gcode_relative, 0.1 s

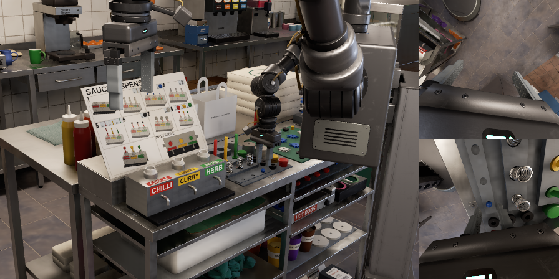R 318 -438 45, 0 0 -100, 87 -49 0, 35. L 386 501 523, 0 0 -100, 0 100 0, 110. Base. Camera 23 1252 746, 27 -90 -34, -95 -30 3

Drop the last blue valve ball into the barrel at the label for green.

T1 G91 G1 X-0.1 Y0.0 Z-3.1
